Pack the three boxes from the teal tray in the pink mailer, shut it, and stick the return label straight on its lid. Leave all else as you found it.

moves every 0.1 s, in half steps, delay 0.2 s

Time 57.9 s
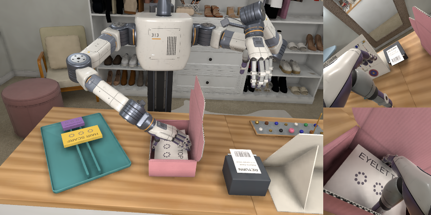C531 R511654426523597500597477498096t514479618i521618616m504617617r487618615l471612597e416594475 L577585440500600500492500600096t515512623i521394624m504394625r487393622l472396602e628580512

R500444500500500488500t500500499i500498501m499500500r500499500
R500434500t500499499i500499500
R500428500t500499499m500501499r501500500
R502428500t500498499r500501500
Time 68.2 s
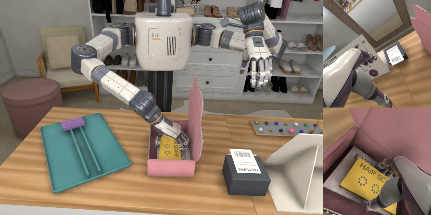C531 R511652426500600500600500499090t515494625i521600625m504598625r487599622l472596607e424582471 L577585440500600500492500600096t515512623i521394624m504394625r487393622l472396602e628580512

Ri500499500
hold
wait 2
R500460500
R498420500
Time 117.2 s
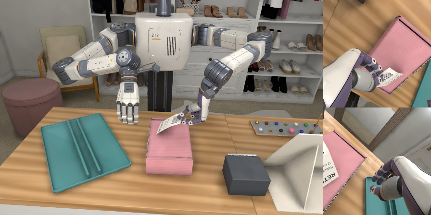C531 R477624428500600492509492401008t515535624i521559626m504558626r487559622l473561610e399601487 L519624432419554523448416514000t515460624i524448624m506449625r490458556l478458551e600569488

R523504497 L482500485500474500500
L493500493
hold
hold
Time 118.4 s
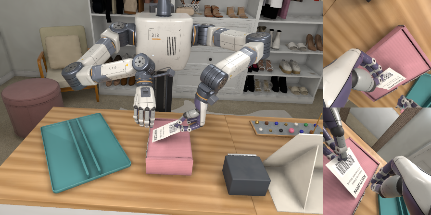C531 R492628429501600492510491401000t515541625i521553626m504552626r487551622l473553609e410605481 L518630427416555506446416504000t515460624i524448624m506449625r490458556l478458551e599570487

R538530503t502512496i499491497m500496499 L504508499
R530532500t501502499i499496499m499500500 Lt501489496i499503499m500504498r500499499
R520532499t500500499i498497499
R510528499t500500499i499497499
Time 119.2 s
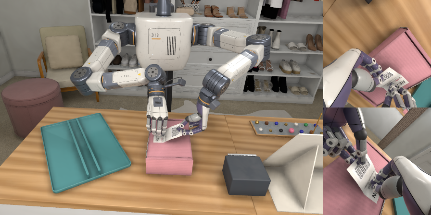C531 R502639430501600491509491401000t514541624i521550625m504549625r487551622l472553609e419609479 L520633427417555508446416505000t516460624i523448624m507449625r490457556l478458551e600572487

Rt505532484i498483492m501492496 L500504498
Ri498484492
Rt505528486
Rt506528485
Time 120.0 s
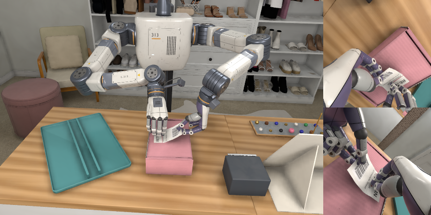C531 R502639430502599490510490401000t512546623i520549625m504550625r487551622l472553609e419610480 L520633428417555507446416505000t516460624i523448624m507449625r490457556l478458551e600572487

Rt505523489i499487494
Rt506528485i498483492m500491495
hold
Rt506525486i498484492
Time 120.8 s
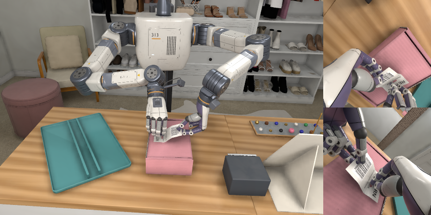C531 R501639429501599490510490401000t513548622i523548625m503550625r487551622l472553609e419610480 L520633427416554508446416505000t515459624i523448624m507449625r490457556l478458551e599572487

Rt504520489i495490495
Rt504519490i496490495
R503522504504500501500t503513493i497494497m501495498 Lt501493497i500503499m499505498
R503522504t501505498i497500500m501497500 L500500498t500498499i500501499m500502499
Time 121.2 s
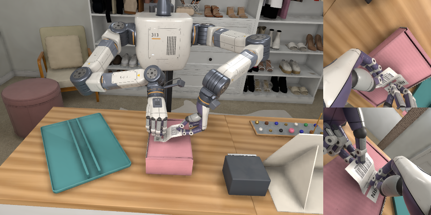C531 R501639429501599490510490401000t514551621i523546624m503550624r487551622l472553609e419610480 L520633427416554508446416505000t515459624i523448625m506448625r490457556l478458551e599572487

Rt500497501i498503502m501499501 L502498498t500501500i500499500m500499500
Rt500494501i500503501m501500501 L502496498t500503500i500497500m500496500
Ri501503501m500500501 L503496496t500505500i500495500m500494500
Rt499495501 L503496496t500507500i500492500m500490500r500502504l501502504
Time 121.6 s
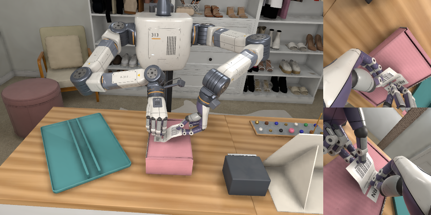C531 R501639429501599490510490401000t513550621i522547625m503550625r487551622l472553609e419610480 L520633427417555507446416505000t515461624i524446625m506448625r490457556l478458551e599572487

Rt499496500i502503501 L504498497i500492501m500490500r500501503l500501503
Ri502504501 Li500494501r500502506l501502506
Rt498496500m499502502 L506500497i500497500l500500503
Ri502505502 Lt500500501m500502500l500500503
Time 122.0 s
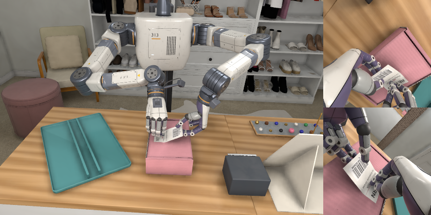C531 R501639429501599490509490401000t513548620i523546624m503549624r487551622l472553609e419610480 L520632427417555508446416505015t515467624i524437625m506437625r490459559l478460554e600571487

Ri503506502 L506500497m500503500r500500502l500500502
Rt497496501 Li500501500m500504500r500500502
Li500503500r500500502
Rt497496500i503506502 L504500497m500503499r500500502l501500501
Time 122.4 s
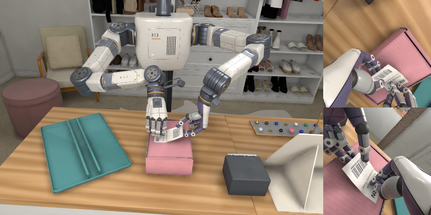C531 R501639429502599490509490401000t513547620i523546624m503549624r487551622l472553609e419610480 L520632427416554508446416505017t515468625i524435625m506436626r490460563l478460558e600571487

L504500497i500503500r500500502
Rt496496500m499504502 L504500497m500502499
Rt496496501i503507502m499504503 L504502497m500500499
Lm500499500
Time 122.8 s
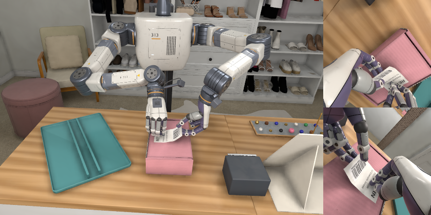C531 R501639429502599490509490401000t513547619i524546624m503548624r487551622l472553609e419610480 L521631427417555507446416505014t515468625i524438625m506439625r490460566l479460559e600571487

Rt496496501 L504502499
L504502499
Rm499504503 L506502499
L506502497
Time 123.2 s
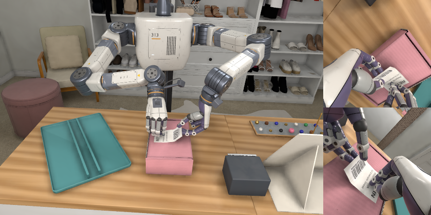C531 R501639429501599490509490401000t513547619i524545624m503549624r487551622l472553609e419610480 L521631427417555508446416505014t515468625i524439625m506439625r490460566l479460559e601571488

L508502497
L508502497
L510502497
L512502498
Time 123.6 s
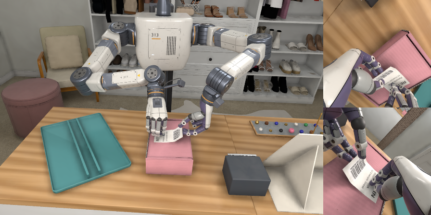C531 R501639429501599490509490401000t513547619i524545624m503549624r487551622l472553609e419610480 L522631427417555508446416505014t515468625i524439625m506439625r490460566l479460559e601571488

Rm498504503 L517502496
hold
L506502497
Rm499505504
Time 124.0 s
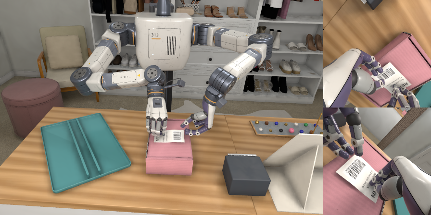C531 R501639429501599490510490401000t513547619i524545624m502548624r487551622l472553609e419610480 L525631427417555508446416505014t515468625i524439625m506439625r490460566l479460559e603571489

hold
hold
R494504497504494501500 L525508497500498488500
R489490492504488501500 L547514496499494478500
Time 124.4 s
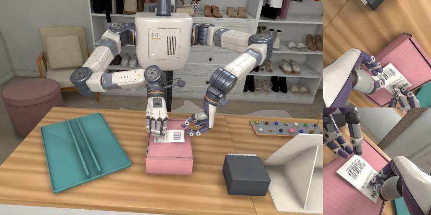C531 R501639429501599490510490401000t513547619i524546624m502549624r487551622l472553609e419610480 L525631427417555508446416505014t515468625i524439625m506439625r490460566l479460559e603572489

R482486483502476500500 L559526496498492471500e503474504
R484488482500466500500 L551538499498492471500e500484502
R486500484500464500500t501504499i500501500m500499499 L528556502499496480500e493504495
R492510487500468498500t504517494i499493498m501494497 L504568503e489526490
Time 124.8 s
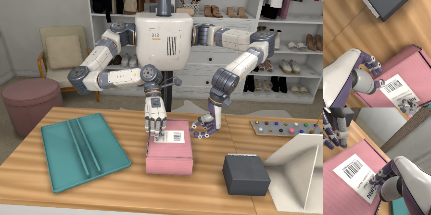C531 R500638428501600492517492402000t510544620i525548625m501553627r487551622l472553609e416609480 L533634426423564505436423504014t515468625i524439625m506439625r490460566l479460559e604569490

R505518491500478498500t506527487i496486493m502491494 L492558501e487524490
R519518494t504521490i498492496m502492495 L492532499
R538514499t501509496i501497499m502495497
R550512501t500499500i503501500m502497499e543502481
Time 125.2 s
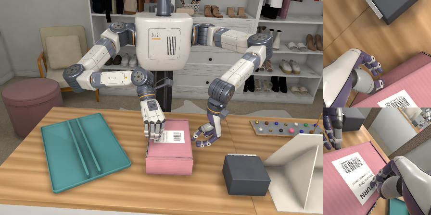C531 R498639425503600492538491408000t512552618i522544623m501552626r487551622l472553609e411607482 L536646426429570503430429503014t515468625i524439625m506439625r490460566l479460559e602571488

R559510500t498488505i500507503m501501502
R559510498t498488505
R559510498i501505502
R559510498 L500502498
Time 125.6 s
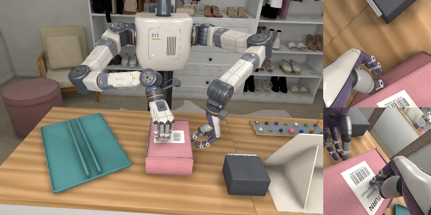C531 R506639425504600491539491408000t513554617i524546624m503549624r487551622l472553609e418608479 L535647427429570503430429503013t515467625i524439625m506439625r490460566l479460559e602572488

R561510500t497490504i502504501
R552510501t496490504
R521500507 Lt500501499
R482488514i502505502 Lt500501500
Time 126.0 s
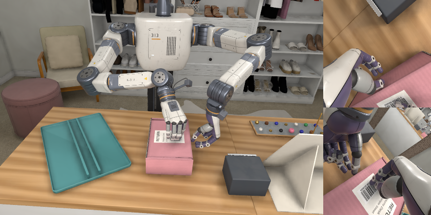C531 R518638424504600492539491408000t514553617i524546624m503548624r487551622l472553609e428608476 L535647427429570503430429503013t515467625i524439625m506439625r490460566l479460559e602572488

R449488521m500502501e448492511
R432492527i502503501
R423498530t495490503
R426502528
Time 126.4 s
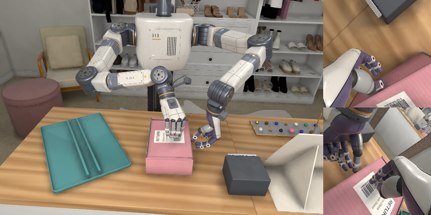C531 R516637426504600492539491408000t514553618i525549625m503549625r487551622l472553609e426607476 L536647426429570503430429503014t515468624i524439625m506439625r490460566l479460559e602572488

R434508526
R451516522
R480518513
R512516504
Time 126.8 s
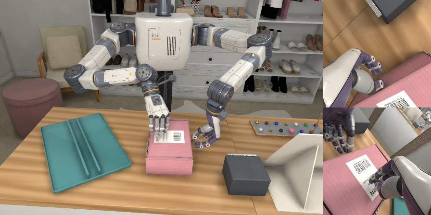C531 R501638432504600492539491408000t514552618i526551626m503549625r487551622l472553609e412608482 L535647426429570503430429503014t515468625i524439625m506439625r490460566l479460559e602572488

R538512499m500502500
R551512499
R559512498e552502477 Lt499501500
R559510498
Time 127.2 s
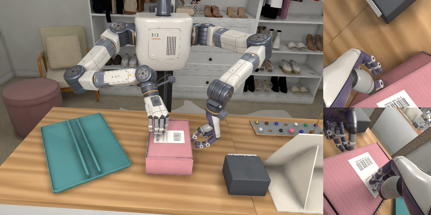C531 R503639433504600491538490408000t514551618i525548625m503549625r487551622l472553609e411609483 L535647427429570503430429503013t516467624i524439625m506439625r490460566l479460559e602572488

R561510498
R561512498
R561512498
R555512497 Lt499502500
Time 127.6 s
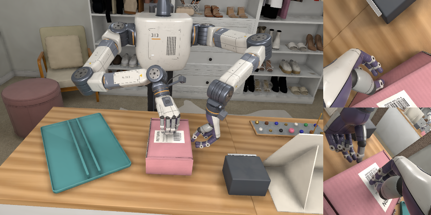C531 R513639433504600492538491408000t514551618i525547624m503549624r487551622l472553609e421609479 L535647427429570503430429503013t515467624i524439625m506439625r490460566l479460559e602572488

R538512499i502505501 L500502498
R520512499
hold
R504512501i503505502 Lt500501500
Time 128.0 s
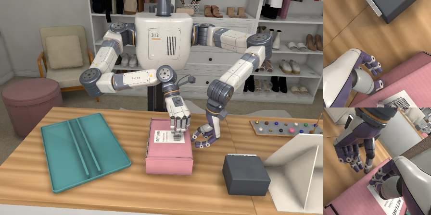C531 R522638432504600492539491408000t514551618i525548624m503548624r487551622l472553609e430610476 L535647427429570503430429503014t515468624i524439625m506439625r490460566l479460559e602572488

hold
Ri502504502
hold
L502502500t500502501
hold
Lt500502501
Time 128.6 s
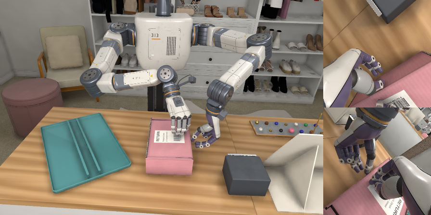C531 R522638432504600491538491408000t514551618i525548624m503548624r487551622l472553609e430610476 L535647427429570503430429503014t515468624i524439625m506439625r490460566l479460559e602572488

hold
hold
R498474500t495489503i503509503m499507503r500504501l499504502 L519470496498502498500t500514500i500488500m500488500
R488440502502502502500t494472506i505524505m498524505r499522504l495518503 L535440495496506497500t500530499i500480500m500480500
R457418504500506500500t492449505i503541502m497543504r499542501l497535500e471458492 L539422495490514497500t500525499i500479500m500479500
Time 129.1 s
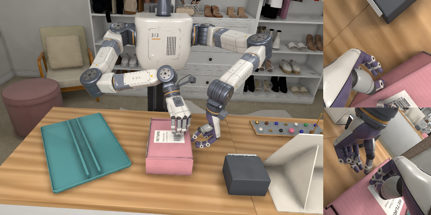C531 R522638432504600492539491408000t514551618i525548625m503549624r487551622l472553609e430610476 L536647427429570503430429503015t515468625i524438625m506438625r490460566l479460559e602572488

R425428514500512500500t499454502i501539499m500540500r500542498l501539494e443464503 L528428500486522496500t500512499i500486500
R399444517500516500500t503470499i496528497m502524498r501527496e423472514 L516434500483526494500t500501500i500494500m500494500
R391458518500518500500t504486499i495514497m503513497l502512495 L510440497481528491500t500498500
R389464516500518500500i496505498l501506497 L512444498481528493500
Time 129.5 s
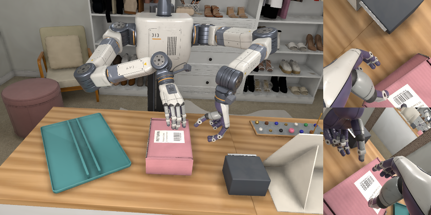C531 R512625434503600492534491406077t509501624i530593628m501592628r487594623l470592608e425604475 L542633426431572505429431515063t515494624i524415626m506416625r490460566l479460559e607566492

R389464518502518500500t502498500i497503499 L514444498483528494500t500499500
R388464519502516502500i498502499 L514444500483528494500
R386462519502518502500t502501500i498503499 L512440498483528494500e514472518
R384464519500518500500i499502499 L512442500483528494500e514474518
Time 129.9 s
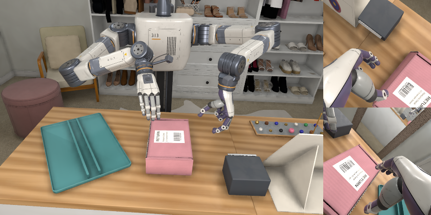C531 R493618437503600491524491403092t512492623i524598627m504600626r487600622l473598606e409601481 L544623426436576508430437534063t515492624i524415626m506415625r490460566l479460559e610561496

R395466518500518500500i499503499 L510446499485526494500e513474520
R430478513t501500501 L508464499488518496500e509488511
R471490504
Rt501501501i499503499m500499500 L502500498
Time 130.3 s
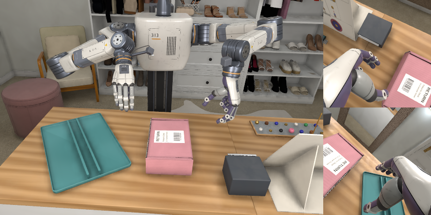C531 R469610441502600491511491401091t514493623i522597627m504601626r487600622l473597606e393596490 L547611426441580511437446556062t515492624i524415626m506415625r490460566l479460559e613556499

Rm500499499
hold
hold
hold
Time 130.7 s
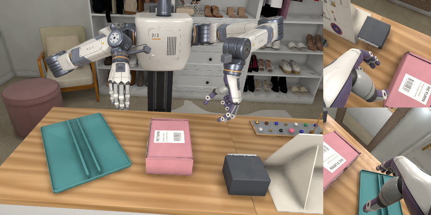C531 R468610441501600491510491401090t515494625i521597627m504600625r487600622l473598606e390595492 L548610426442580511437447557062t515492624i524415626m506415625r490460566l479460559e613555500

L500498502
L498498502
hold
hold
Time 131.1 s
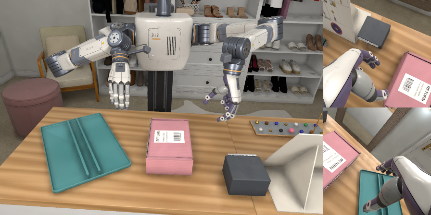C531 R468610441501600491510491401090t515494625i521597627m504600625r487600622l473598606e390595492 L547610426442580511437447557062t515492624i524415626m506415625r490460566l479460559e613555500

hold
hold
hold
hold
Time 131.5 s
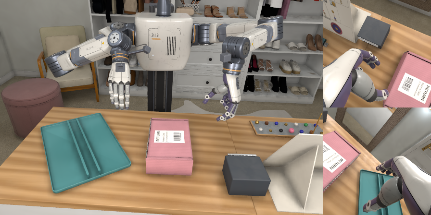C531 R468610441501600491510491401090t515494625i521597627m504600625r487600622l473598606e390595492 L547610426442580511437447557062t515492624i524415626m506415625r490460566l479460559e613555500

hold
hold
hold
hold
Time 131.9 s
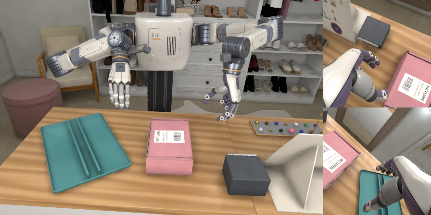C531 R468610441501600491510491401090t515494625i521597627m504600625r487600622l473598606e390595492 L547610426442580511437447557062t515492624i524415626m506415625r490460566l479460559e613555500

done
